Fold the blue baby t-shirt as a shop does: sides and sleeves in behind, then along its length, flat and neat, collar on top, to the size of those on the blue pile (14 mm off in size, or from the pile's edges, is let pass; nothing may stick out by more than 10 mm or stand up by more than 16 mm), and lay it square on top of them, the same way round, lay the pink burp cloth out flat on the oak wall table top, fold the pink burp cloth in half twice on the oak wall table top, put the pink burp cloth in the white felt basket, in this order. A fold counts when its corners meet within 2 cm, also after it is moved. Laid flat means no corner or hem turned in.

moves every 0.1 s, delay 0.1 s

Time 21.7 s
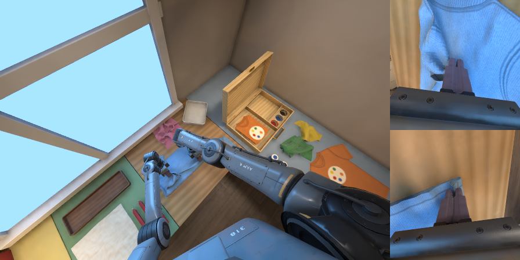C567 R509733294535587464561450438005e521621280 L457733268535587464439550562002e463647210 E475567

hold
R505506492500500500527e511502510 L499500500501500502530
R504506492501500501500e524502520 L498501501503500503500
R498499504504500504500e531502524 L500501501504500503500
R494496511507500506500e541502526 L499500502505500505500
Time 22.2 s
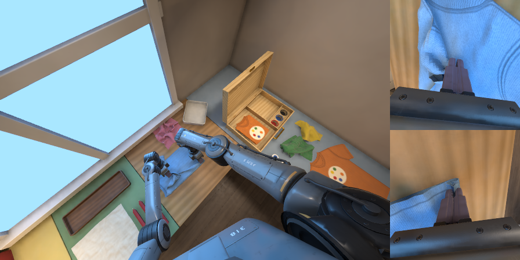C567 R510734292534588466561452437005e530622287 L457733268533589467438546563002e464648207 E475567

R495498509508500508500 L497501503507500507500
R496501503508500509500 L498501502508500508500
R497502502509500509500 L498501502509500509500
R497501502509500509500 L497501503509500509500
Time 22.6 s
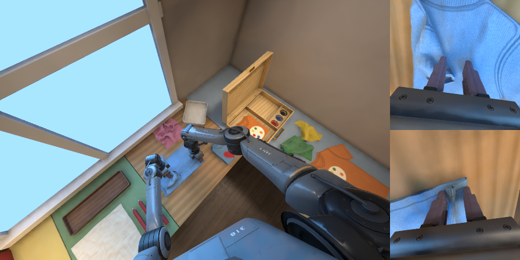C567 R508734295524594475566465433032e544623295 L456734269524594475434535567032e464649201 E475567

R497501502508500508500 L497500503508500508500
R498501502506500507500 L498500503507500506500
R498500501505500506500 L498500502506500505500
R499500501503500503500 L499500501
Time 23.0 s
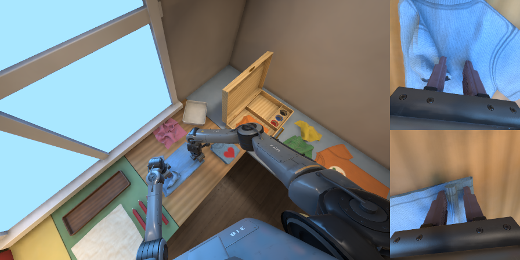C567 R506734296513598487569482430032e557623298 L455734270512598487431518570032e462651193 E475567

R500500500501500501500 L499500500501500501500
hold
L500500500
hold
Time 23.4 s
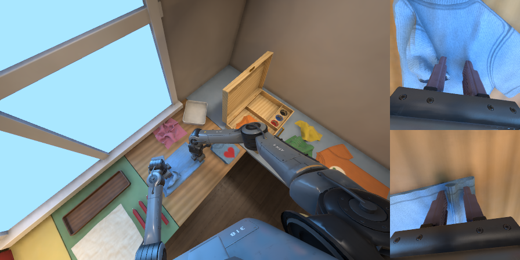C567 R506734296510599490569486429032e560623298 L454734271510599490431514571032e461651191 E475567

hold
R499493501 L499496501500500500503
R498485502500500500497 L499492501500500500506
R497483504 L498489500
R496485505 L498487499500500500513
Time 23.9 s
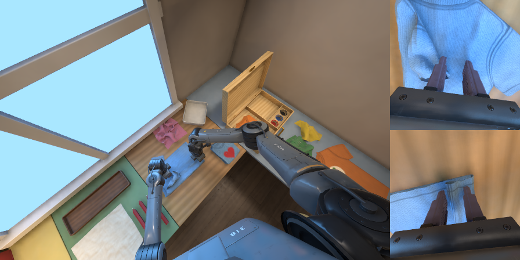C567 R506730297510599490569486429032e561621300 L454731271510599490431514571032e461651190 E475567

R493489506501500501500 L497487498
R490493509502500502500 L497487498501500501514
R488495513503500502500 L498487496502500502500
R484496516503500502500 L498487493502500503512
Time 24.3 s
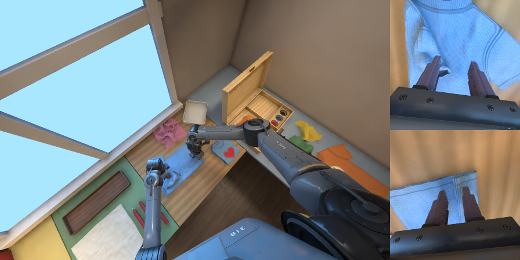C567 R503726300508599492569488429029e561620301 L453726270509599491431513571057e462651188 E475567

R481497519502500503500 L497487491502500503500
R479497522502500503500 L497488489503500502511
R478497524503500502500 L498490487503500502500
R476498524503500502497 L498491485503500503508
